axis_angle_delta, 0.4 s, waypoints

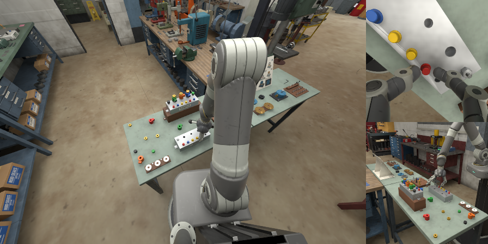R 461 -31 85, 4 -1 -100, 93 -36 4, 20, tips 0 -23 175, 30 121 161, 0 21 178, -30 122 159. Base. Camera 13 150 866, 59 -6 -81, -9 -100 0

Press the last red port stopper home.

position: -1.2 0.3 1.2; rotation: 0.95 0.32 0.04 0.2; gripper: 2.0; thumb: 0.0 0.0 0.0; index: 0.0 0.4 -0.3; middle: 0.0 0.0 0.0; ring: 0.0 0.2 -0.2
base: 0.1 0.0 0.0
